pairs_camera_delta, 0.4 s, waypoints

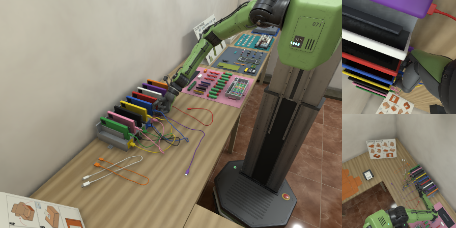R -95 -14 1128, -73 44 -52, 5 79 61, 0, tips 18 37 105, 18 58 107, 6 45 62, -10 44 55. Base. Camera 789, -2 -78 -63

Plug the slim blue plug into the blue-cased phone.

position x=-4 y=-2 z=+3 rotation rx=-1.2 ry=+0.2 rz=+0.2 thumb thumb_x=+5 thumb_y=+21 thumb_z=-13 index index_x=+5 index_y=-20 index_z=-15 middle middle_x=+0 middle_y=+0 middle_z=+0 ring ring_x=+0 ring_y=+0 ring_z=+0 | base forward=+0 left=+0 turn_left=+0.0
